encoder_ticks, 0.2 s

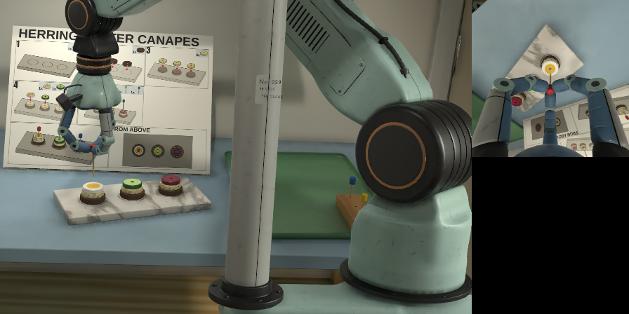R joints -44 44 71 -6 60 15, 428 432 109, -1 0 -100, 85 53 0, 7, tips 0 -12 132, 10 6 132, -10 5 132. Torso joints 270. Base. Camera -916 326 604, 93 -11 -34, -9 -99 7
1545,2552,2852,1977,2725,2219,7,0,-12,132,10,6,132,-10,5,132,270,0,0,2048

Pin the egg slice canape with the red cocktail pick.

1550,2561,2844,1990,2730,2207,0,0,-8,130,4,2,128,-3,2,128,270,0,0,2048
